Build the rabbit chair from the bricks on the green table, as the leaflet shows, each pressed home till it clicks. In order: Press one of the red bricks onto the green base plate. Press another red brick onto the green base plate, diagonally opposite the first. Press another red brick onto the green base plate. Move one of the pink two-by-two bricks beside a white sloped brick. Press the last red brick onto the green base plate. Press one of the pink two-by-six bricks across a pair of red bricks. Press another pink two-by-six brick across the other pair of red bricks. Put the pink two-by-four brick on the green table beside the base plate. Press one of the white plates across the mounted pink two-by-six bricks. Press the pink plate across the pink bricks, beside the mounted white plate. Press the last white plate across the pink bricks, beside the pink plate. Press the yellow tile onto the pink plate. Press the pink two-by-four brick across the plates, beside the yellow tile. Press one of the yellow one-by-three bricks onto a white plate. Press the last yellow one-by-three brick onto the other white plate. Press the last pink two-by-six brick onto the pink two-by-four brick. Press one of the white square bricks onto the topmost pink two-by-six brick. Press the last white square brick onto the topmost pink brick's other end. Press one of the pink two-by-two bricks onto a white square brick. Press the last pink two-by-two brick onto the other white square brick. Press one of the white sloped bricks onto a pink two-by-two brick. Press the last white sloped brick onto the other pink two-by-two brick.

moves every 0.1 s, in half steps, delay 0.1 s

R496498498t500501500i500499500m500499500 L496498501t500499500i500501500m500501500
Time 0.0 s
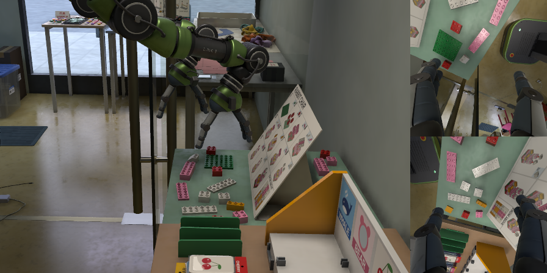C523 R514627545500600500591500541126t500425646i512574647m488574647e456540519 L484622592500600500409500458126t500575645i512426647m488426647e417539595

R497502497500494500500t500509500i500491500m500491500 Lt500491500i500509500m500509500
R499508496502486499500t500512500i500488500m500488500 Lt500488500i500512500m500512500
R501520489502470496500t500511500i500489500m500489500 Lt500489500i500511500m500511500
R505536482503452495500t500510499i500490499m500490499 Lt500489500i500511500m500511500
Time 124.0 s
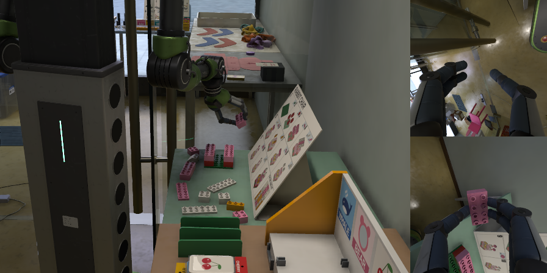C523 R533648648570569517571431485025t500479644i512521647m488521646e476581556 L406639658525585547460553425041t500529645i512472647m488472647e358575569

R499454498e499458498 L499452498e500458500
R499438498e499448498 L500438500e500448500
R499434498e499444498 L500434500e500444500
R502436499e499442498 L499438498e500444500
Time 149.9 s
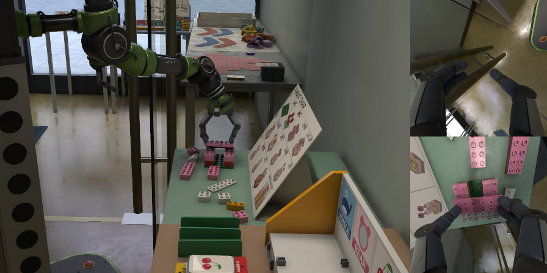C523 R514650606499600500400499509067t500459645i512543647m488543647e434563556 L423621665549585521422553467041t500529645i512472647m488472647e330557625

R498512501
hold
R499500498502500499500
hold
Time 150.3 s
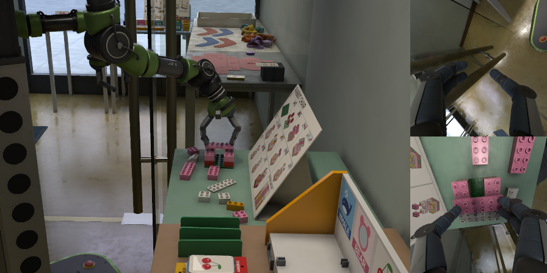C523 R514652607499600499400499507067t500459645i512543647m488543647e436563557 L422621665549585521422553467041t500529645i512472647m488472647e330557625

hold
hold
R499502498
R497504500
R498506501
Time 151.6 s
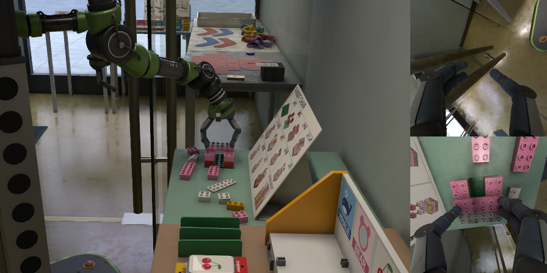C523 R514654608499600500400499507067t500459645i512543647m488543647e437563558 L422621665549585521422553467041t500529645i512472647m488472647e330557625

R496524495
R492534494
R491540492498502501500
R492538494
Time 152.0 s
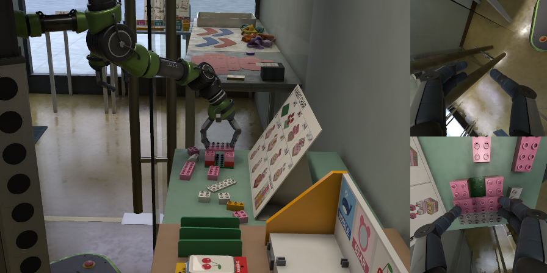C523 R514655608500600500400500507067t500460645i512543646m488543646e438563559 L422621665549585521422553467041t500529645i512472647m488472647e330557625

R492534494
R495520494
R496506495
R497502497
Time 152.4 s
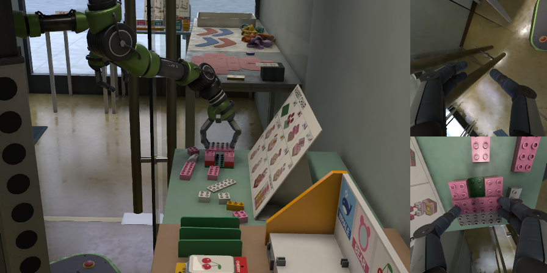C523 R514656608499600500400499507067t500459645i512543646m488543646e438563559 L422621665549584521422553467041t500529645i512472647m488472647e330557625

hold
hold
hold
hold
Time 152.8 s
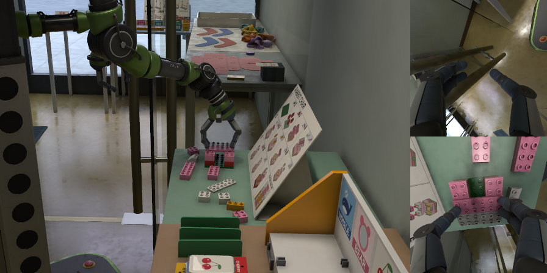C523 R514655608498600500400498507067t500459645i512543646m488543646e438563559 L423621665549585521422553467041t500529645i512472647m488472647e330557625

hold
R497502497t500519497i500485499m500485499
Rt500509499i500492500m500492500
R497500497t500498500i500500501m500500501
Rt500494500i500503500m500503500
Rt500493500i500504500
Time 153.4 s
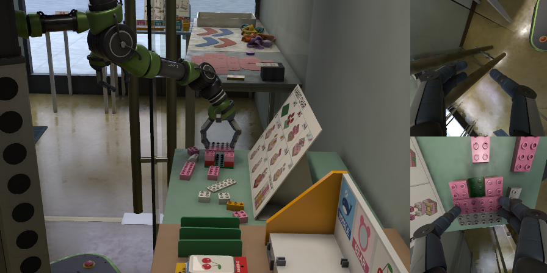C523 R514655608498600500400499508068t500458645i512543647m488543647e438563559 L422621665549585521422553467041t500529645i512472647m488472647e330557625

R497498497t500493501m500504500
R497484497t500497500i500503500m500503500
R499468496500504500500i500501500
R499460487502516499500t500501500m500501500
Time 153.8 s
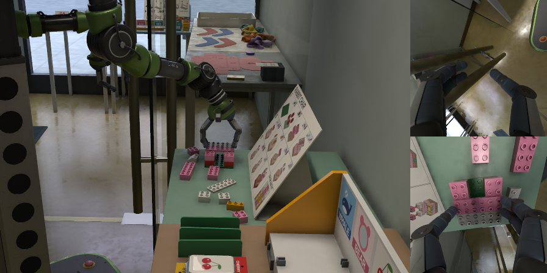C523 R514654607499600499400499508078t500452646i512547647m488546647e437563558 L423621665549585521422553467041t500529645i512472647m488472647e330557625

R499464477500534497500i500499500m500499500
R498478462500554497500
R499492450499572498500t500501500
R501502443499584498500
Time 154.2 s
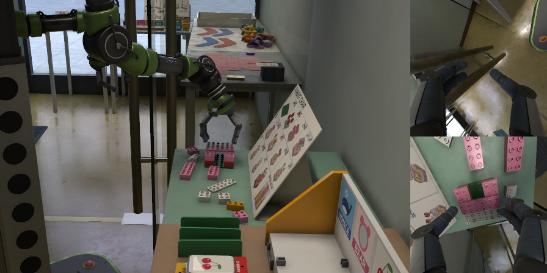C523 R514649604500600500404500527076t500453646i512546647m488546647e435563557 L422621665549585521422553467041t500529645i512472647m488472647e330557625

R501508441499588498500
R500510439499590498500
R500512439500588500500
R500510439500590500500
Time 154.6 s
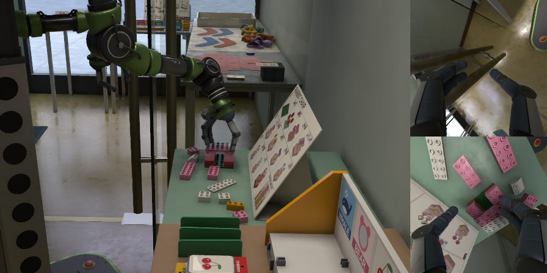C523 R514651594500600500427500569076t500453645i512546647m488546647e437563557 L423621665549585521422553467041t500529645i512472647m488472647e330557625

R500512439500590500500
R500512439500590500500
R501512441497588500500
R498514440498588501500
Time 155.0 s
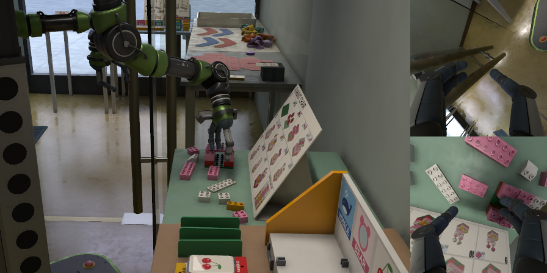C523 R514653585500600501469499595076t500453645i512546647m488546647e441562559 L422621665549585521422553467041t500529645i512472647m488472647e330557625

R499512442498588501500
R498514440500590500500
R499514442500590500500
R499516442500588500500
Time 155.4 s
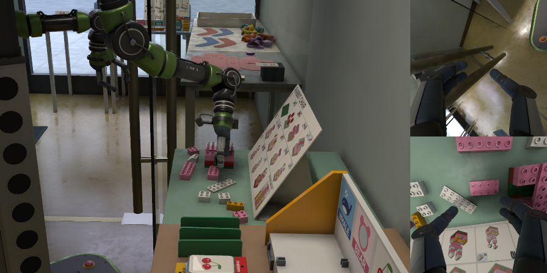C523 R515655574500600500524500597076t500453645i512546647m488546647e448561559 L423621665549585521422553467041t500529645i512472647m488472647e330557625

R499518445500586500500
R500520449498578501500
R499520456498568501500
R499522469500550500500
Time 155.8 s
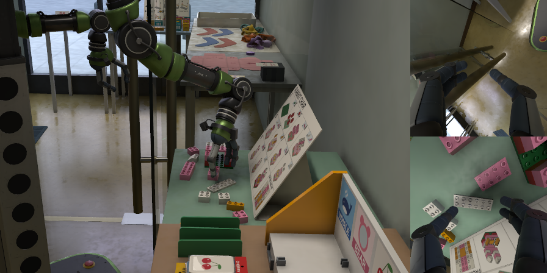C523 R515659566500600500564500577076t500453645i512546647m488546647e455559558 L422621665549585521422553467041t500529645i512472647m488472647e330557625

R497522479500532500500
R498516489
hold
hold
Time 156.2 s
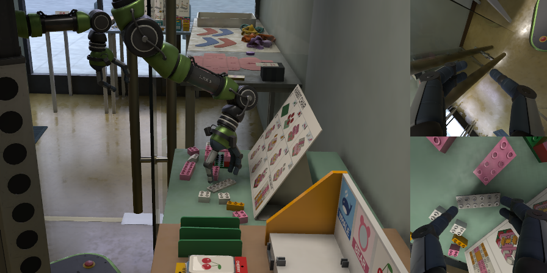C523 R515662563500600500574500567076t500453645i512546647m488546647e458558557 L423621665549585521422553467041t500529645i512472647m488472647e330557625

hold
hold
R498512501
R498522501
R498528501
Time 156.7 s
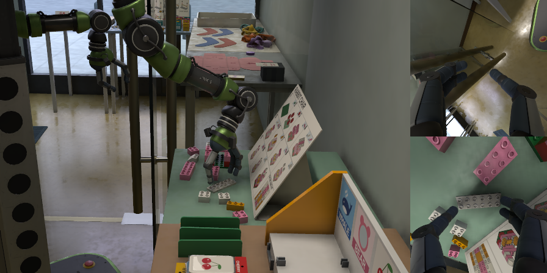C523 R515663563500600500574500567076t500453645i512546647m488546647e458558557 L422621665549585521422553467041t500529645i512472647m488472647e330557625

R499524498
R499518498
R499510498
hold
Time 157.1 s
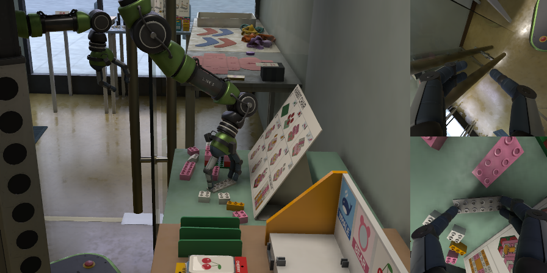C523 R515667563500600500574500567076t500453645i512546646m488546647e463556558 L423621665549585521422553467041t500529645i512472647m488472647e330557625

hold
hold
Rt500505500i500495500m500495500
hold
Rt500505500i500495500m500495500
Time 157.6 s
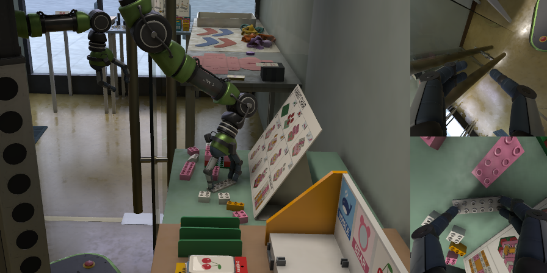C523 R515667563500600500574499567073t500455645i512545646m488545646e464556558 L422621665549585521422553467041t500529645i512472647m488472647e330557625

Rt500505500i500495500m500495500
Rt500505500i500495500m500495500
Rt500505500i500495500m500495500
Rt500505500m500495500
Rt500505500i500495500m500495500
Rt500501500i500495500m500495500
Rt500504500i500497500m500497500
Rt500512499i500491500m500491500
Rt500520497i500485499m500485499
Rt500522496i500484499m500484499
Rm500484498
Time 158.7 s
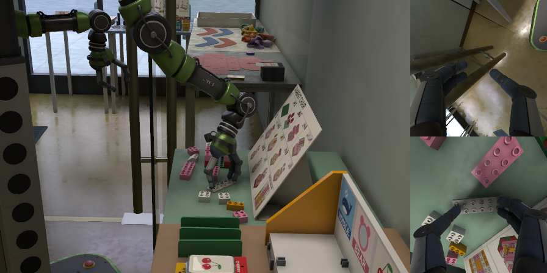C523 R515667563501600500574499567067t500458645i512542646m488542646e463556558 L422621665549585521422553467041t500529645i512472647m488472647e330557625

hold
hold
R497488500498500501500
R497470503498502501500
R499452514498510501500
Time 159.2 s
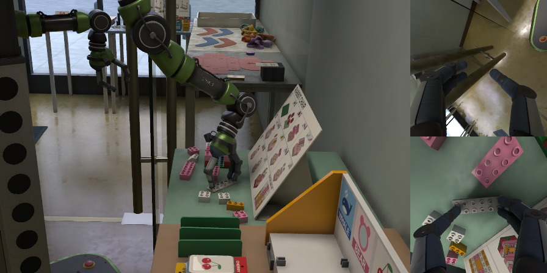C523 R515665563500600500574500567067t500459645i512543647m488543647e462557558 L423621665549585521422553467041t500529645i512472647m488472647e330557625

R498442531500522500500
R502444560502542499500
R502452587500560497500
R503456606500572497500
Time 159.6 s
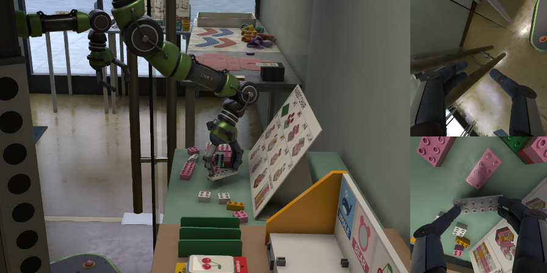C523 R515658569501600500583499556067t500459645i512543647m488543647e458558558 L422621665549585521422553467041t500529645i512472647m488472647e330557625

R501460619502578499500
R495462616503576500500
R489466606503570500500
R486476587503556500500
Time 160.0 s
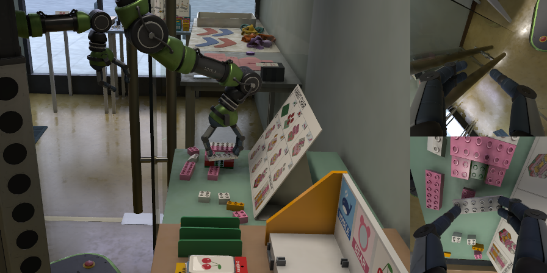C523 R516652587502600499598498518067t500459645i512543647m488543647e460557562 L423621665549585521422553467041t500529645i512472647m488472647e330557625

R486488569501542502500
R490506543501526502500
R494518524501514502500
R497520508
